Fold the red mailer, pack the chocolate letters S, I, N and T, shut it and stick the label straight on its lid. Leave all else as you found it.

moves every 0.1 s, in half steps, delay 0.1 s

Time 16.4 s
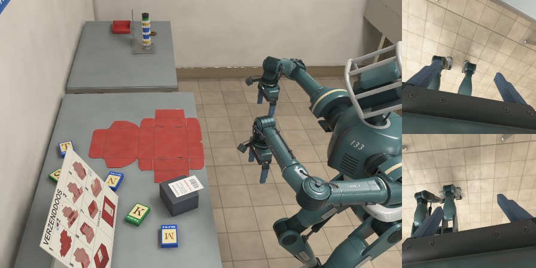C538 R576747611500600499475500597110e615726667 L563765533500600500474500596110e593723466

hold
R500496500e500496500 L500496500
R500482500e500482500 L500482500e500482500
R500466500e500466500 L500466500e500466500
R500452500e495460498 L500452500e500454500
R500444500e497456499 L500444500e501450502
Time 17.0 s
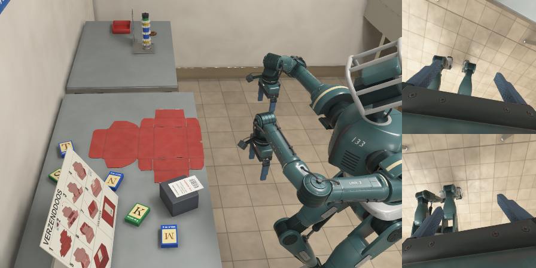C538 R577742611500600500475500597110e615723666 L563760533500600500474500596110e593720466

R499448498e500452500 L500446500e500450500
R500452500e503452501 L500452500e500452500
R500454500e503454501 L500456500e500454500
R500456500e503458501 L500458500e500456500
R500464500e503460501 L500466500e500462500
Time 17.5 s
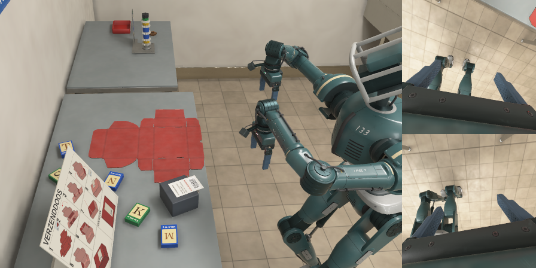C538 R577728611500600500475500597110e614711666 L563746533500600500474500596110e593707466

R500482500e507468501 L500482500e499476498
hold
hold
hold
hold
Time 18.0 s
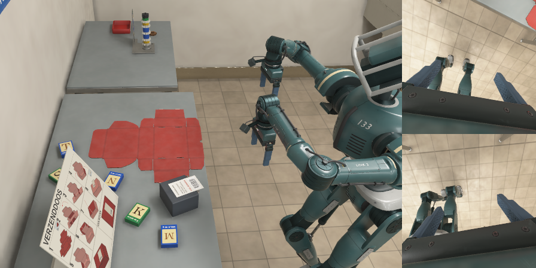C538 R576725611500600500475500597110e615704667 L563743533500600500474500596110e593701466

hold
B500499500
B501496499
B502493499
B504490498
B505486497
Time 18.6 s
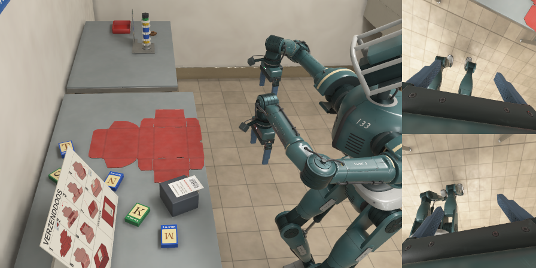C538 R576725613500600500475500597110e615704668 L562743535500600500474500597110e593701468

B505483496
B506480496
B507477496
B508474495
B509471495
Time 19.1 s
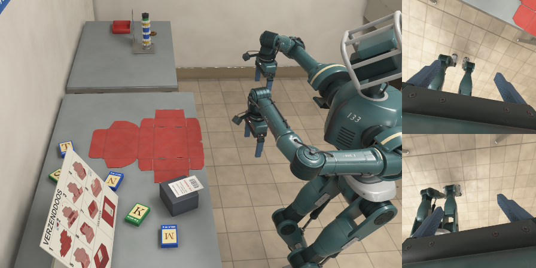C538 R571725623500600500476500597110e611704677 L556743545500600500475500597110e586701477

B509469494
B510467494
B511465493
B511464493
B511462493
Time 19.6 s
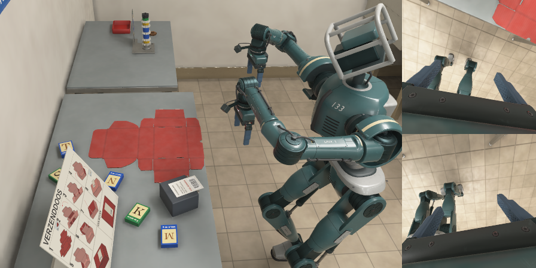C538 R564725640500600500478500598110e605704693 L547743563500600500477500597110e576701493

B512461493
B513460492
B513459492
B512459492
B512459492
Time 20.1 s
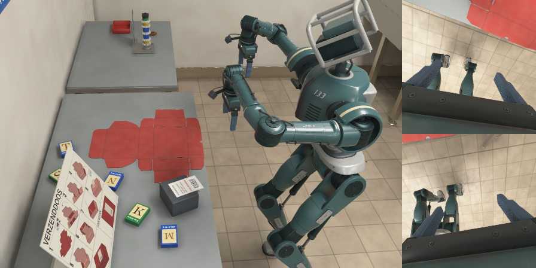C538 R555725662500600500481500598110e598704713 L536743585500600500480500598110e564701514

B512459492
B512459492
B512461493
B512462493
B512463493
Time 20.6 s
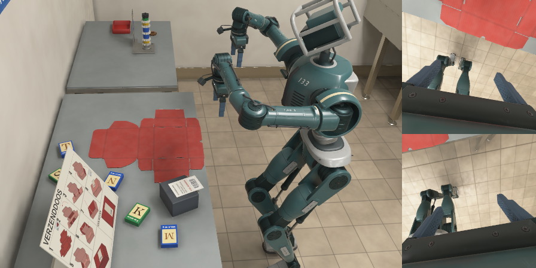C538 R547725684500600500484500599110e592704734 L526743608500600500483500599110e552701536

B511465493
B510467494
B509469494
B509471494
B508474495
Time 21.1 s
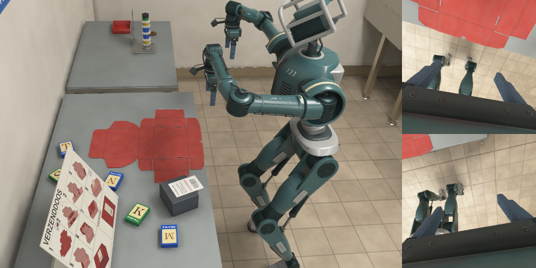C538 R541725702500600500486500599110e586704751 L518743627500600500485500599110e542701555

B507477496
B506480496
B505483496
B504486497
B503489498
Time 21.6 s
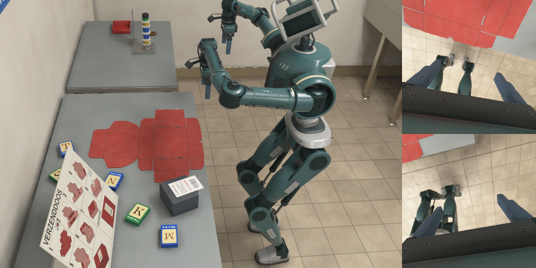C538 R537725714500600500488500599110e584704763 L514743639500600500487500599110e535701567

B503493499
B502496500
hold
hold
hold
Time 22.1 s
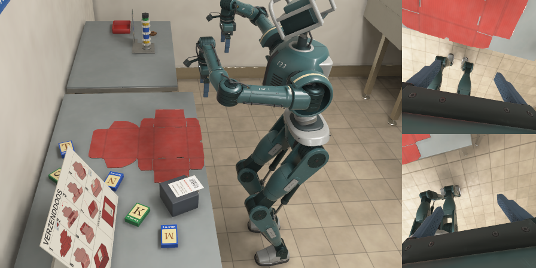C538 R536725717500600500488500599110e582704767 L512743641500600500487500599110e534701571

hold
hold
L506510493500506506460
L513524484502512516460
L522546469504522531460
L530564457506532541460
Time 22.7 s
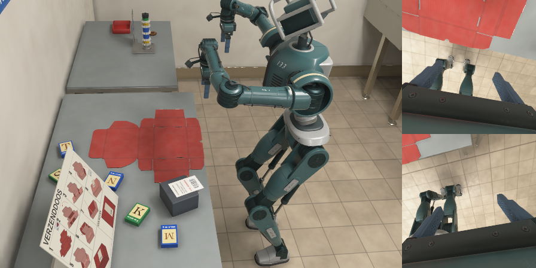C538 R536725717500600500488500599110e582704766 L514745640495600500491499600098e534702568

L538576450507538549460
L541580447509542553460
L540578449508540551460
L538570454506538547460
L530550468504528535460
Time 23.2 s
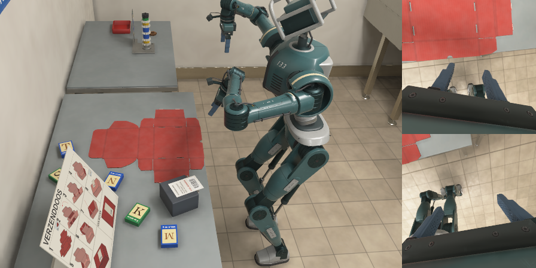C538 R536725717500600500488500599110e582704767 L523764627456589515525496597053e540712545

L520532479503518523460
L507514491502508510464
Le503498497
hold
hold
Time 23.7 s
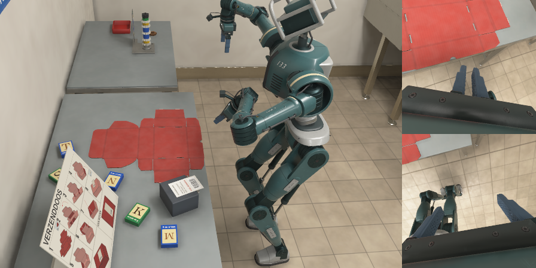C538 R536725717500600500488500599110e582704767 L527772622444579525540500592008e546718536

hold
R499500498
R496502491496504500500
R492504481490508497500
R489506472485512495500
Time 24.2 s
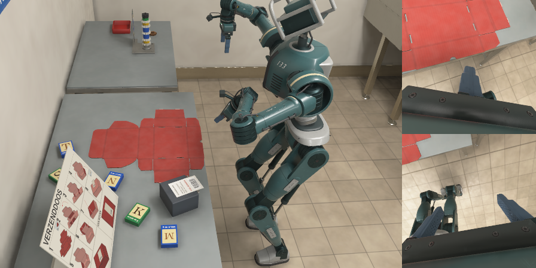C538 R536725716500600499489501599110e582704766 L527772622444579524539500592000e546718536

R483508464481516495500
R480508452475520493500
R477506443472524490500
R475504433469530487500e469516493
R473502423466534479500e467512492
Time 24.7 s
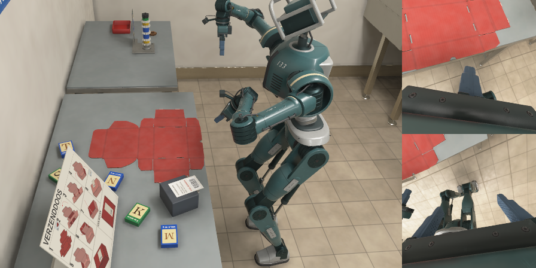C538 R532727705504598480505520598110e576708765 L527772622444579524539500592000e546718536

R471498413462538475500
R470492404459540467500
R469486398459544458500e452520478
R467478393457548448500e451516475
R464470385457550438500e450518473
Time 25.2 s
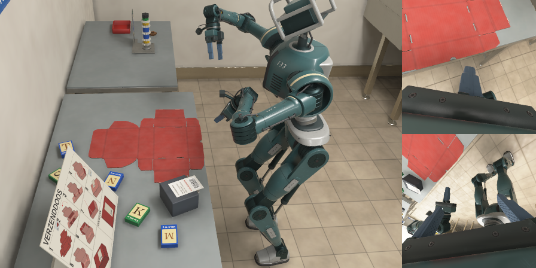C538 R524726682515583446545543578110e565713761 L527772622444579524539500592000e546718536

R460464382457550427500e445518466
R453454381460550417500e443518461
R443450381461550406500e440518453
R431450384465548393500e440516449
R417456387467548384500e443516445
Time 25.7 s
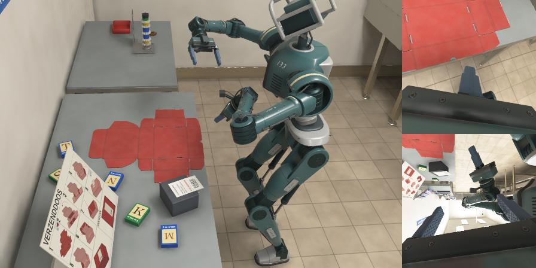C538 R513716651526541413593512534110e550717751 L527772622444579524539500592000e546718536

R403464390471548376500e443512439
R392482395475546370500e446508438
R379502400480544366500e449504434
R373528407481544365500e452502429
R375552415485546368500e454500426
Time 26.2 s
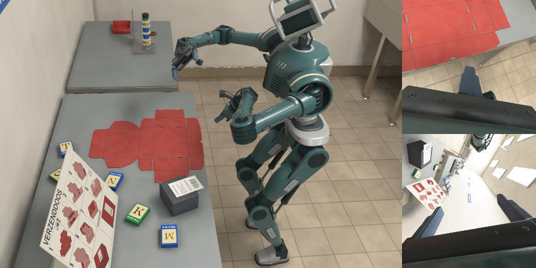C538 R488709622506497400559419506110e535719734 L527772622444579524539500592000e546718536

R378580424487548369500e462500427
R385598437488550375500e465494426
R397614449488554382500
R409622464489558390500
R427624480491560400500
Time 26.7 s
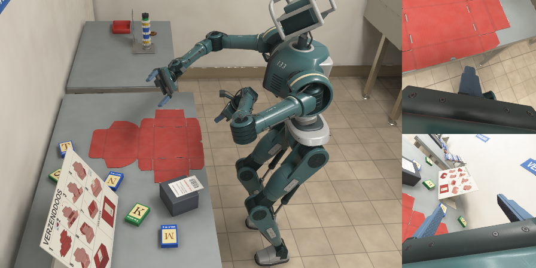C538 R458729602461505408453413515110e524719715 L527772622444579524539500592000e546718536

R439624495493564408500e484486429
R451616507493568419500e486484428
R464602517493568429500e490484433
R475590528495568440500e494484438
R483574533495566450500e498482442
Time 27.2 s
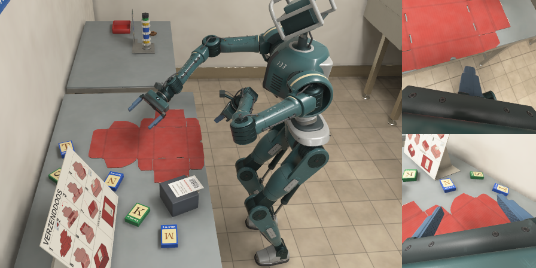C538 R443759601434541437425469559110e520716696 L527772622444579524539500592000e546718536

R493562535496564458500e499486444
R497550536497560467500e501490450
R503538533498554473500e503488455
R506528530498550479500e505488459
R506520526498542486500e505488464
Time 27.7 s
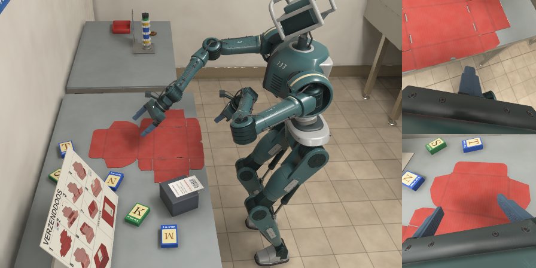C538 R440775609429565474462495592110e520713682 L527772622444579524539500592000e546718536

R506516521498534490500e504494472
R505508517499528492500e504494479
R505506513500520494500
R503504507501510497500
R502500504499504498500
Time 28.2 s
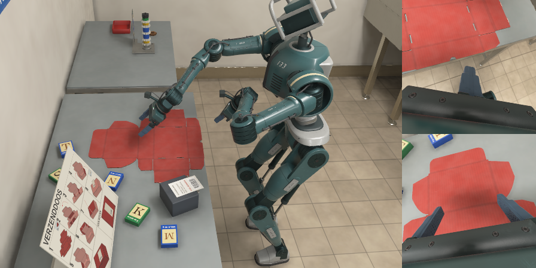C538 R442778614431572493490500600110e521711675 L527772622444579524539500592000e546718536

hold
R500500500500500500500
hold
R500502500 L500502500501500502500
R502512499 L509512501502504504500
R502526499 L522526500503506507500
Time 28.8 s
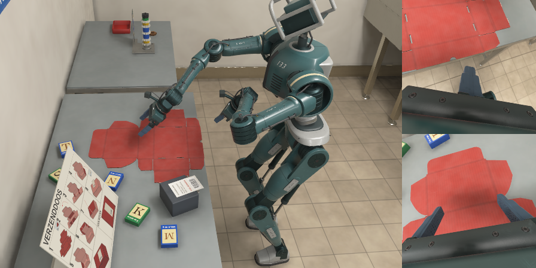C538 R442778615431572495492500600110e521711675 L527772622443579524539500592000e546718536

R504544498500498500500 L539550501508512514500
R506558498 L555572501511518521500e536572481
R506562498 L557584503512520523500e544578480
R504552498 L547586504513518521500e547572483
R501538502 L526590506511514517500e543564493
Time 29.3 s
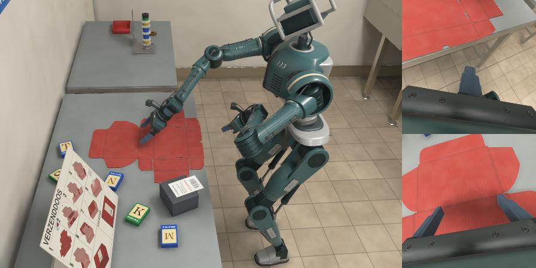C538 R443790614431572494491500600110e522719673 L538786623437568536550500587000e553732532

R500530500 L506588510509510516500e533556502
R501530502 L486570508506504510500e518538508
R503530501 L469546504505500507500e505518507
R510532504504498490500 L459522500503498503500
R523532508505496481500 L458508498500496500500
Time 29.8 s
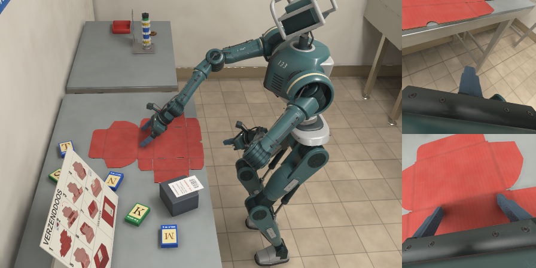C538 R443793614429571493491501600110e523721672 L539805624432558546556500583000e560744532

R543532515507494469500 L471500497
R563534522507492460500e490490528 L487498499500498500500
R574534524509492453500
R577532525510492451500
R577532525512490450500
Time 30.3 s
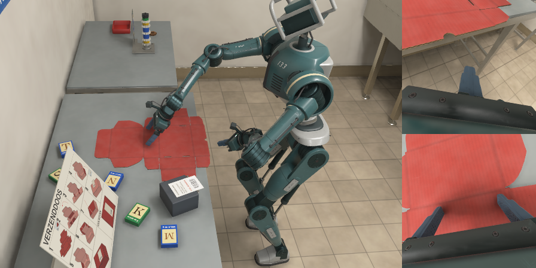C538 R450793617446584492488501599110e521718678 L533806624431557544554500584000e559744533

R573532526511490452500 L498500501
R573530526511490452500
R573530524512490454500
R558528521510492461500
R545528516508494471500
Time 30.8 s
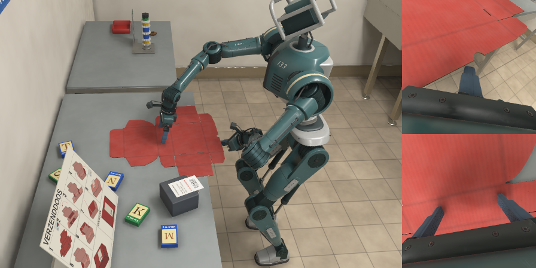C538 R466795623480598495482501598110e521718682 L533806624431557544554500584000e559744533

R529526512506496482500
R511526506
hold
R506524504
hold
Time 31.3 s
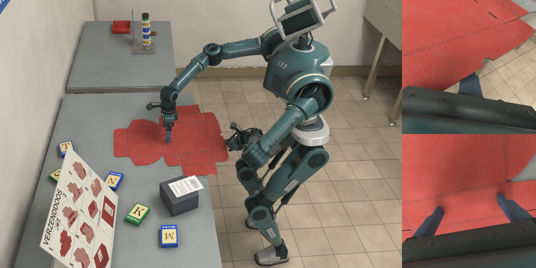C538 R470795624492600498480501598110e521719681 L533806624431557544554500584000e559744533

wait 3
L497502499
L496502500
hold
hold
R504508505 L496502495499504498500
R504494505e497486503 L497502493499506498500
R502484499501500502500 L497500493500506500500
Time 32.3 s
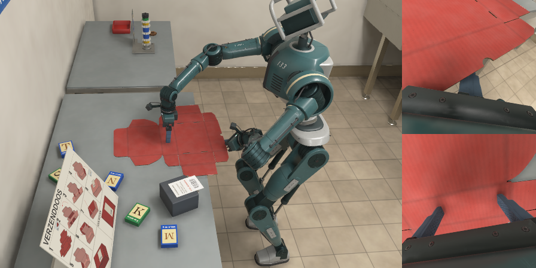C538 R470795625493600498480500598110e521719681 L533807623432558545555500584000e559743532

R498478490499502507500
R495496489499504509500
R494516492499504509500
R498530494
R499530498
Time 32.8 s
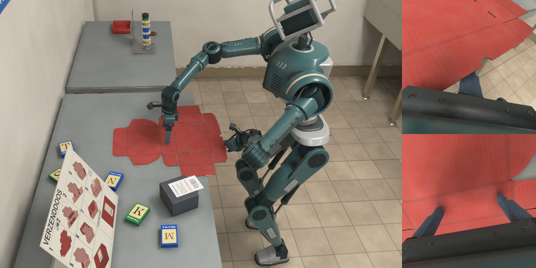C538 R469795623487599498482500598110e521717681 L533806623433557546557500582000e559742531

R502526499
R503526501
R506526504503504492500
R512526508505510485500
R518526512504514479500
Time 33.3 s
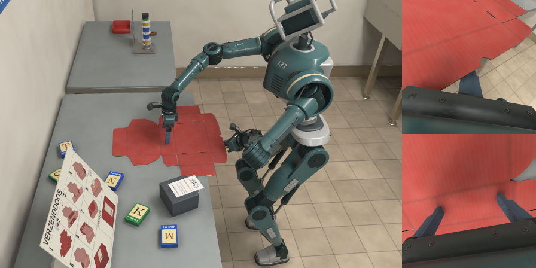C538 R469795623489599497483501599110e521718681 L533806623432557546557500582000e559742531

R519526514504514479500
R512526513
R501526508
R499526507502504495500
hold
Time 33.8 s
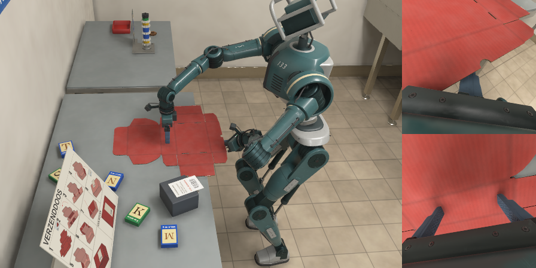C538 R471795624499600499489501599110e522720677 L533806623432557546557500582000e559742531

hold
hold
L492500501500496500500
L488494503500494500500
L488472503e488484503
L490444502499498498500e485468495
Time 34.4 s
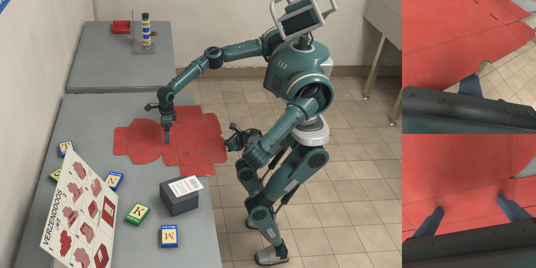C538 R471795624499600499489501599110e522720676 L532806623431557545555500584000e559743531

L489420500e483454490
L487410499e483446485
L480406498500500500500e482438488
L471406497e483432485
L462410496e486428486
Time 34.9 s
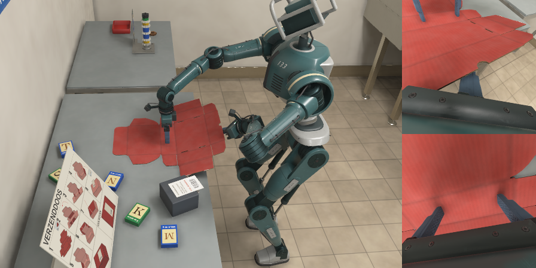C538 R470795624500600499489501599110e522720675 L530786623431557544554500584000e555731529

L453414496e490424487
L443416493e497422486
L436422492e501424487
L429430490e502430488
L427438491e505436491
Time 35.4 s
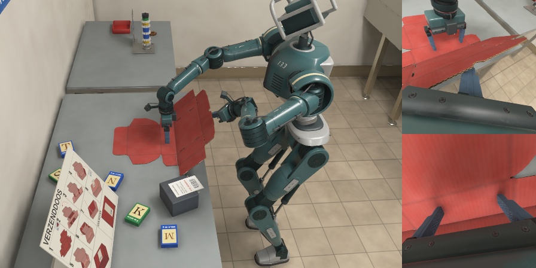C538 R470795624500600499489501599110e522720675 L518763621431557544554500584000e553711525

L439454493e504452498
L456470494
L487498499499498498500
L513518501498496496500
L548544506497492493500
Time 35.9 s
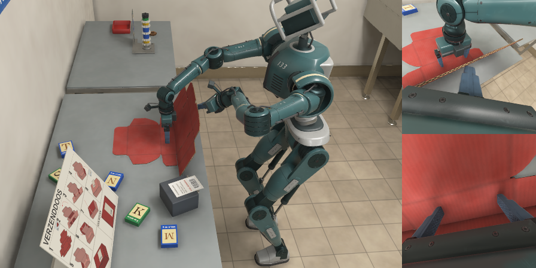C538 R470795624500600499489501599110e522720676 L506753620431558544554500584000e553701525

L571562510494490490500e473538528
L581576514492488486500
L580582517491486482500
L581586519490482476500e462568570
L575580519489480474500e465564577
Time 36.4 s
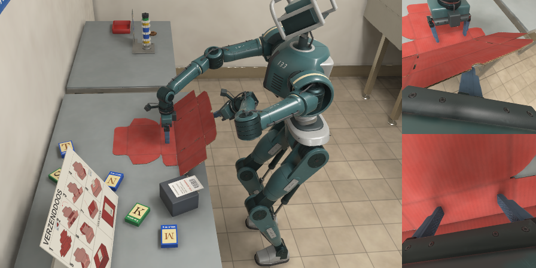C538 R470795624500600499489501599110e522720675 L524768623434567534545500589000e547712533

L566562518490480476500e471554572
R499522509502504499460 L554538515491482478500
R499508513502504499460 L531504511492486481500
R499488520501504497460 L512480508496488484500
R501454530501506497460 L492458506498486490500
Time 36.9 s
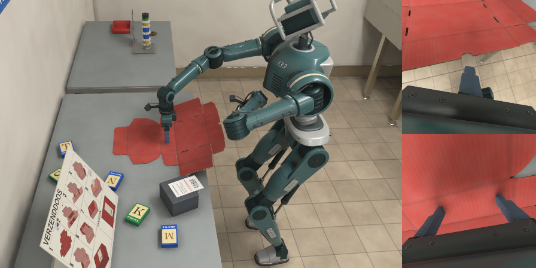C538 R470795624499600499490501599100e522720677 L539780627444581518530500595000e540724549

R498422533497508497460e489448557 L478450505498486496540
R494426539488520492460e490456560 L459460500500488504540
R490450543481534484460 L441482494502488510540
R487472547474544478460 L417508488503486518540e504494483
R484478550469550476460 L401526486504486524540e507508486
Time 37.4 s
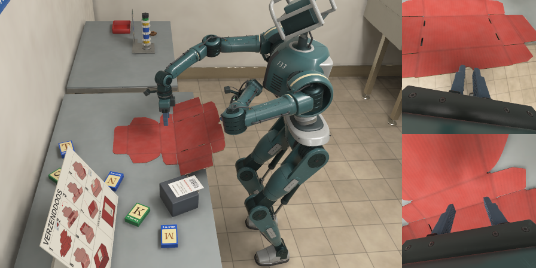C538 R469781633505599491505509600054e520712691 L532771627443582511519500598021e539719551

R484482552467554477460 L401548484505488528540e510522492
R483482553467554477464 L410562485504490526540e510536494
R484482550467554477500 L430562488503494523540e509536501
R482482551467552477500 L453558491502496516540e507532501
R482486546469552476500 L474556495501498508540
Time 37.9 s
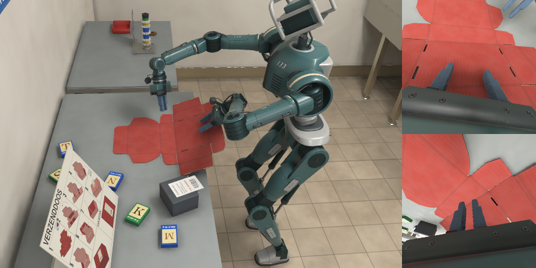C538 R465776647513590458553530580009e522715709 L509783623426567506508500600066e541725549

R481490544469552476500 L488558498499500503535
R478500537469554476500 L496550500
R475508530469554478500 L497540499
R474518521469554478500 L497524499
R471524518467554477500
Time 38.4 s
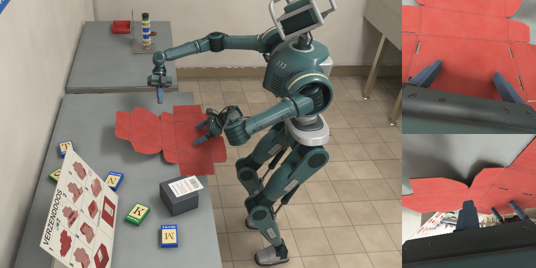C538 R459775658503571429588532535000e528723722 L504795623423564506508500600110e542732550

R469528515469554476500
R467530514469554476500
R469528513469554476500
R469528513469552478500
R474522511476542484500e527544508
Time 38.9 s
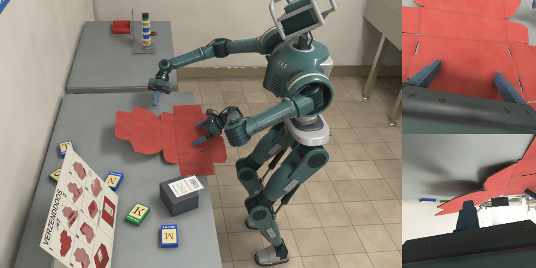C538 R452781662477549416597513481000e535734727 L504795623422563506508500600110e543732550

R483516507484530487500
R491510504491516493500
hold
hold
hold
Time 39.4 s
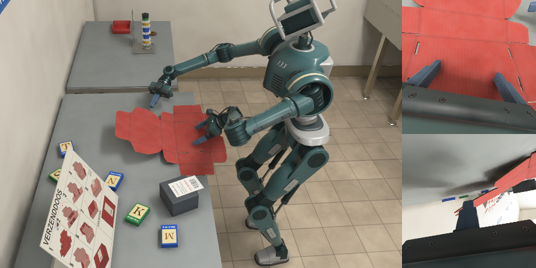C538 R448785664462540417591500458000e539740729 L504795623422563506508500600110e543732550

hold
hold
R498502496
hold
R497502499
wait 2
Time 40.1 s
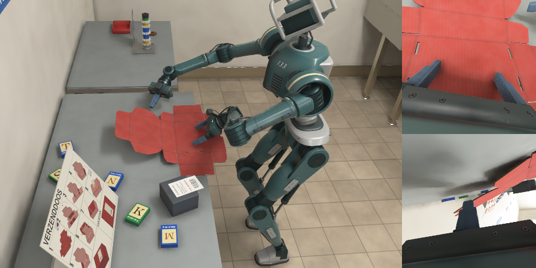C538 R448785664462540417591500458000e539740729 L504795623422563506508500600110e543732550

R494514496
R489528489500502500500
R485534478
R481528469e486520454
R475516456e482514445
